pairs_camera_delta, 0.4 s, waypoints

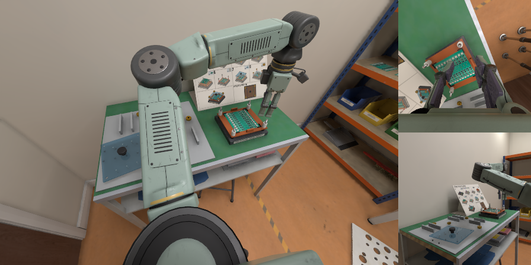R 247 -94 555, 1 67 74, -20 73 -65, 46. Base. Camera 504, 0 -67 -74

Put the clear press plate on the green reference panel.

position x=-156 y=+27 z=-25 rotation rx=-0.2 ry=-7.8 rz=-8.1
